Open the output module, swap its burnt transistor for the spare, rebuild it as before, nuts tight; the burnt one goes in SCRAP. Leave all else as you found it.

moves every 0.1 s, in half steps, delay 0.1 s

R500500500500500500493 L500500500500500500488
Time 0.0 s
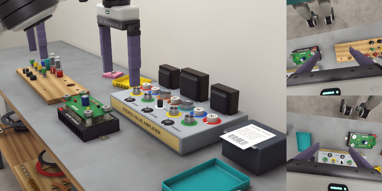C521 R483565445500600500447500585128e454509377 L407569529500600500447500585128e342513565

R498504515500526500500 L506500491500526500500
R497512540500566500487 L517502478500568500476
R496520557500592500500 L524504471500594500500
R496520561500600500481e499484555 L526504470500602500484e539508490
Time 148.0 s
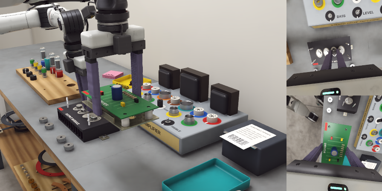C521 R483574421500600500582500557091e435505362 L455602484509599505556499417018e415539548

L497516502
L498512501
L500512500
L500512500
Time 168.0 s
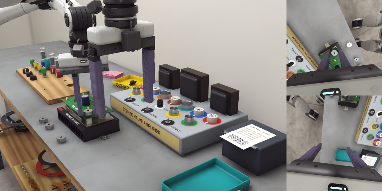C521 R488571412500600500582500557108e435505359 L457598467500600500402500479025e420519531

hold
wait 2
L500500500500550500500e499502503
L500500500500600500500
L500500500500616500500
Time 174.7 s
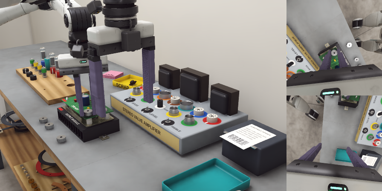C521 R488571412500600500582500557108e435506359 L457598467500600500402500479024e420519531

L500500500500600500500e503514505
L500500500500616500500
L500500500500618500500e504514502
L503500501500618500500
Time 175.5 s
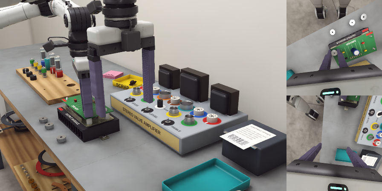C521 R488571412500600500582500557108e435505359 L456598467500600500492500600024e421526533

L502500499500618500500e503510498
L502500499500618500500
L502500499500618500500
L502500499500620500500e503510498
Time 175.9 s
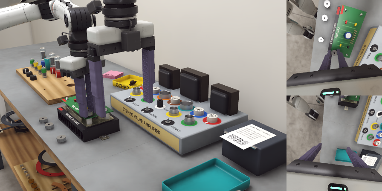C521 R488571412500600500582500557108e435505359 L457598467500600500572500569024e422529533

L502500499500620500500
L502500499500618500500
L502500499500618500500e502508499
L501500497500618500500
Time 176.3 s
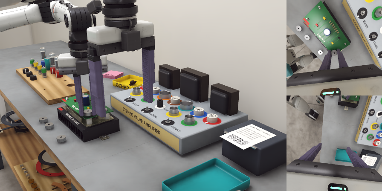C521 R488571412500600500582500557108e435505359 L457598467500600500599500487024e422531533

L501500497500618500500
L501500497500620500500e502508499
L501500497500620500500
L499500498500618500500
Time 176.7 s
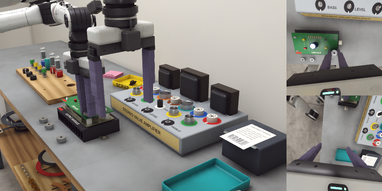C521 R488571412500600500582500557108e435505359 L457598467500600500552500415024e423534534

L499500498500618500500e502508499
L499500498500620500500
L500500500500620500500e500500500
L500500500500618500500
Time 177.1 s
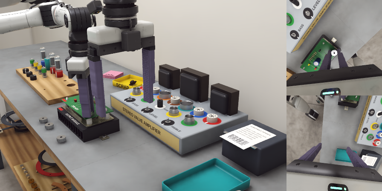C521 R488571412500600500582500557108e435505359 L457598467500600500466500406024e423535534

L500500500500610500510
L500500500500570500500
hold
hold
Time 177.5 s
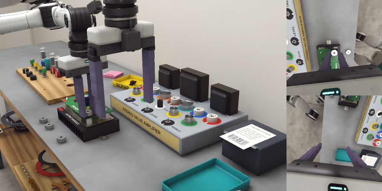C521 R488571412500600500582500557108e435505359 L457598467500600500423500436034e423536534

L500500500500492500500
L500500500500450500500
L500500500500406500500e498490501
L500500500500386500500
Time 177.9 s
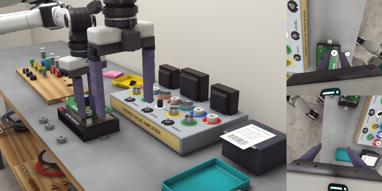C521 R488571412500600500582500557108e435505359 L457599467500600500451500413034e423536534

L500500500500382500500
L500500500500382500500e501494497
L500500500500382500500
L500498500500382500500e499486498
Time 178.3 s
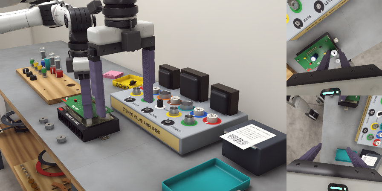C521 R488571412500600500582500557108e435505359 L457598467500600500536500407034e423534534

L500500500500382500500
L500500500500380500500
L500500500500380500500e499490498
L500500500500382500500
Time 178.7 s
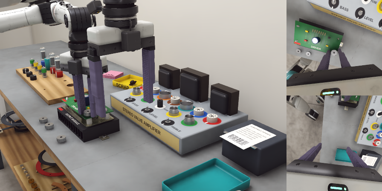C521 R488571412500600500582500557108e435505359 L457598467500600500596500471034e422532533

L500500500500382500500
L500500500500382500500e499488498
L500500500500382500500
L500500500500382500500
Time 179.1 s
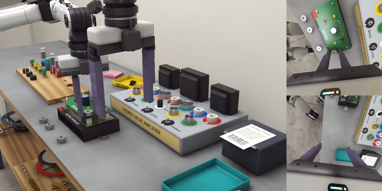C521 R488571412500600500582500557108e435505359 L457598467500600500583500556034e422530533

L500500500500382500500e497486499
L500500500500382500500
L499500498500382500500
L500500500499382498500e496484500
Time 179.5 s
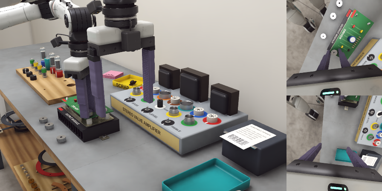C521 R488571412500600500582500557108e435505359 L457599467500600501509499600034e422527533

L500500500499382498500
L500500500498382501500
L500500500498382501500e498484497
L500500500500380500500
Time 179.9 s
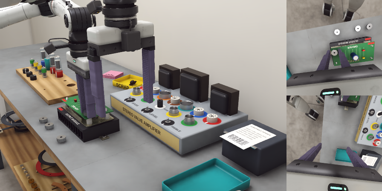C521 R488571412500600500582500557108e435505359 L457599467500600500428500570034e421524532

L500498500500382500500
L500500500500382500500e495480496
L500500500500390500466
L500500500500432500500
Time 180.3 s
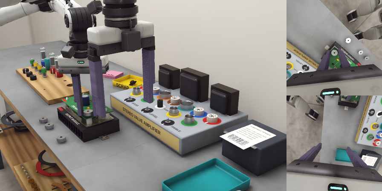C521 R488571412500600500582500557108e435505359 L457598467500600500400500490034e420520531

L500500500500476500500
hold
hold
hold
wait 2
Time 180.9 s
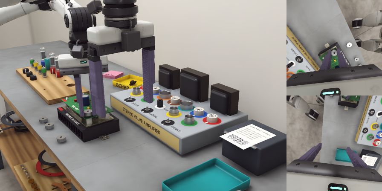C521 R488571412500600500582500557108e435505359 L457598467500600500402500480023e420520531

L501500502500548500500
L501500502500598500500e501512506
L501500502500618500500
L501500502500618500500
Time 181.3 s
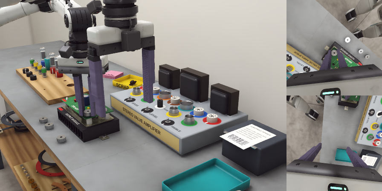C521 R488571412500600500582500557108e435505359 L457598467500600500407500537023e421522532

L501500502500618500500e502514503
L503500501500618500500
L503500501500618500500
L503500501500618500500e502514503
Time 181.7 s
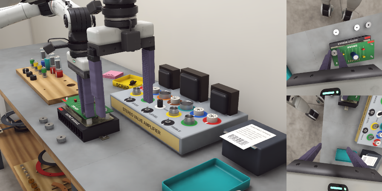C521 R488571412500600500582500557108e435505359 L456599467500600500470500595023e421526533

L503500501500618500500
L503500501500618500500
L503500498500620500500e503510498
L503500498500620500500
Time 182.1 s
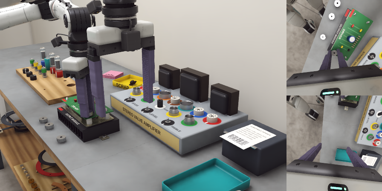C521 R488571412500600500582500557108e435505359 L456599467500600500555500583023e422529533

L503500498500618500500
L503500498500618500500e502510499
L503500498500618500500
L501500497500618500500
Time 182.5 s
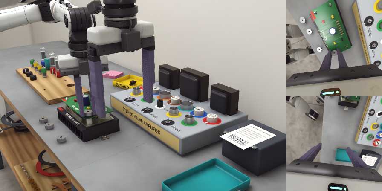C521 R488571412500600500582500557108e435506359 L457599467500600500600500509023e422531534

L501500497500618500500e502506499
L501500497500620500500
L501500497500620500500
L501500497500618500500e502508499
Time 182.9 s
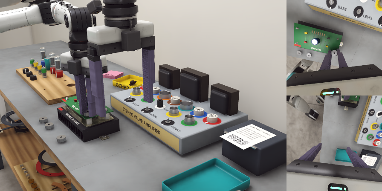C521 R488571412500600500582500557108e435505359 L457599467500600500570500428023e422534534

L499500498500618500500
L499500498500618500500
L499500498500618500500e502504496
L499500498500620500500
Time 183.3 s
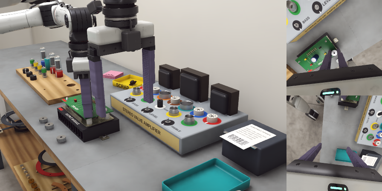C521 R488571412500600500582500557108e435505359 L457599467500600500489500401023e423535534

L499500498500620500500
L500500500500610500511e500502500
L500500500500568500500
L500500500500524500500
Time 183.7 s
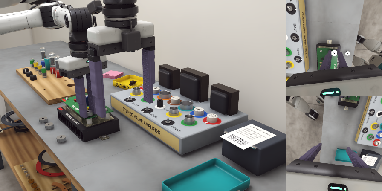C521 R488571412500600500582500557108e435506359 L457599467500600500425500434023e423536533

hold
hold
hold
L500500500500494500500
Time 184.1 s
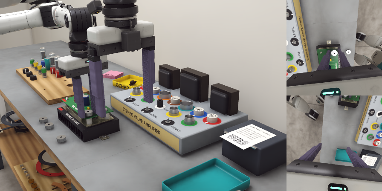C521 R488571412500600500582500557108e435506359 L457599467500600500423500436034e423536533

L500500500500462500500
L500500500500426500500
L500500500500410500500
L498500501500408500500
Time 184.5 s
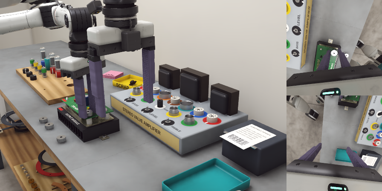C521 R488571412500600500582500557108e435506359 L457599467500600500460500408034e423536533

L498500501500408500500e498488501
L500500500500414500466
L503500501500446500500
hold
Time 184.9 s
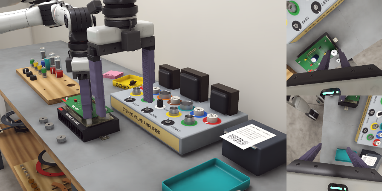C521 R488571412500600500582500557108e435505359 L457599467500600500516500401034e423534534

L500500500
hold
L499498498500500500500
L499498498500506500500
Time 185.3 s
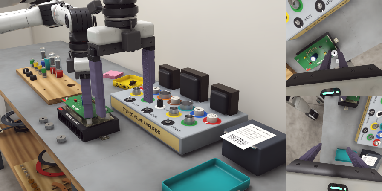C521 R488571412500600500582500557108e435505359 L457599467500600500517500402024e423534534

L499498498500538500500
L499500498500574500500
L499500498500590500500
L499500498500592500500e500500500
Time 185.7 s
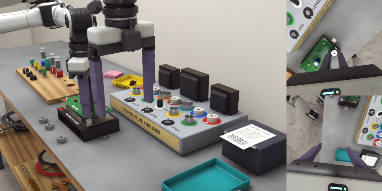C521 R488571412500600500582500557108e435505359 L457599467500600500472500404024e423536533

L500500500500592500500
L500500500500586500510
L500500500500554500500
L500498500500520500500
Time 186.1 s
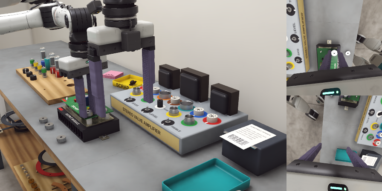C521 R488571412500600500582500557108e435505359 L457599467500600500424500435028e423537533

hold
L500500500
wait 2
L495470503500450500500
L484444508500402500500e490464511
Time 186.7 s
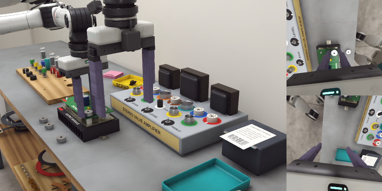C521 R488571412500600500582500557108e435505359 L457598467500600500426500432034e423535534

L454454521500388500500e478462533
L425482535500390500500e467478553
L408496541500388500500e460482560
L404500543501384502500e455484564
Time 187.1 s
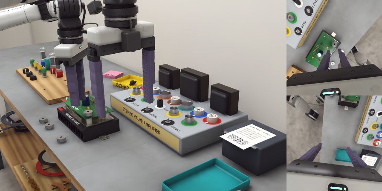C521 R488571412500600500582500557108e435505359 L445590472501600500500500400034e416529544

L404504543499384503500e452484559
L410510540499384503500
L432532531499384503500
L458554519499384503500
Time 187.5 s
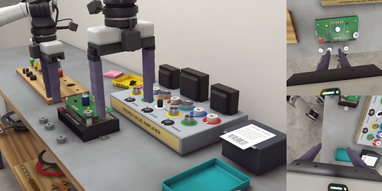C521 R488571412500600500582500557108e435505359 L426592481501600500577499436034e407527555

L479574508501384502500e498520508
L492582503501388502500e508524497
L497556499500428500500
L500520500500474500500
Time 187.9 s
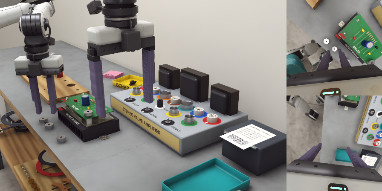C521 R488571412500600500582500557108e435505359 L421607483500600500599500512034e407532556

hold
hold
L503510501498500501500
L503520501
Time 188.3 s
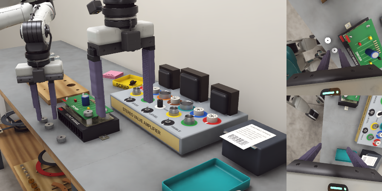C521 R488571412500600500582500557108e435505359 L422609483500600500599500517034e407533556

L503524501
L500520500
L500518500
L500518500
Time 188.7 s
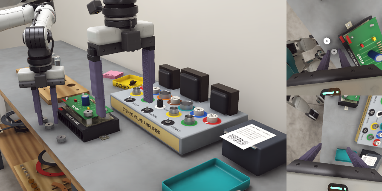C521 R488571412500600500582500557108e435505359 L422613483500600500598500517034e407536556

L500512500
hold
hold
L500500500500500500465
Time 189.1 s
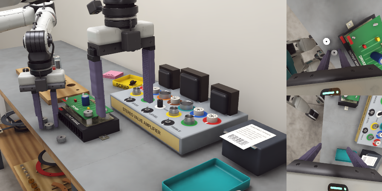C521 R488571412500600500582500557108e435505359 L422615483500600500598500517034e408536556

hold
hold
hold
hold
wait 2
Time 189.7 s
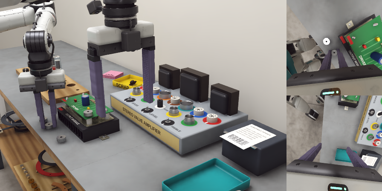C521 R488571412500600500582500557108e435505359 L422615483500600500598500517023e408536556

hold
L500472500500472500500
L500442500500438500500
L500426500500412500500e489454502
L501422502498396501500e486450500
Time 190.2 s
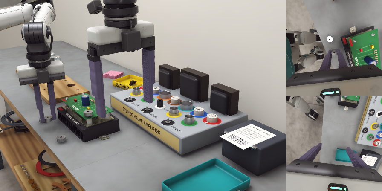C521 R488571412500600500582500557108e435505359 L422605483500600499584500555023e406531556

L506426506499386503500e484452501
L512438511499384503500e480458506
L523458526501386502500
L537476540501386502500
